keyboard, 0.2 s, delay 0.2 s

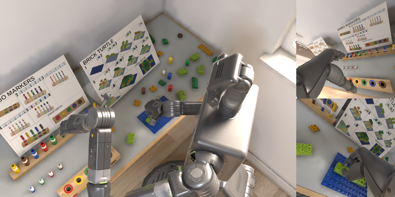R 67 1412 781, 0 100 -1, -68 0 73, 0, tips 12 37 123, 16 59 125, 6 44 74, -10 40 66, -22 39 60. L -210 1119 552, 0 100 0, 95 0 -32, 96, tips 15 12 123, 21 -106 124, 4 -106 125, -13 -107 122, -28 -104 102. Base. Camera 1455, 3 85 53, 100 -4 0

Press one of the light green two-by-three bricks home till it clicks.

R> a1 r14 thumb 0 -2 0 index 0 2 0 ring 0 0 -1 little 1 0 -1
